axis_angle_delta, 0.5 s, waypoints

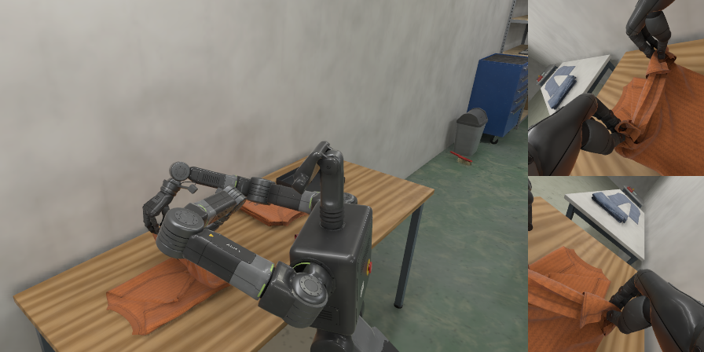R 639 -51 187, 3 6 -100, 37 92 7, 2, tips 14 33 124, 21 49 125, 4 50 127, -13 48 122, -28 49 109. L 454 6 189, 5 4 -100, -80 -60 -6, 0, tips 16 -37 124, 22 -51 126, 6 -49 126, -13 -47 122, -28 -49 109. Base. Camera -145 954 992, 33 -84 -43, -93 -37 2

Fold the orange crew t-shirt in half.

right position: 0.0 0.0 0.0; gripper: 0.0; thumb: 0.6 4.1 -2.1; index: -0.3 -2.2 -1.1; middle: 0.2 -1.4 -0.8; ring: 0.0 0.0 0.0; little: 0.0 0.1 0.0
left position: 0.0 0.0 0.0; rotation: 0.95 0.28 -0.11 0.1; thumb: 0.5 -3.9 -2.1; index: -0.3 2.4 -1.2; middle: -0.2 1.3 -0.7; ring: 0.0 0.0 0.0; little: 0.0 0.0 0.0
base: 2.3 6.2 0.0
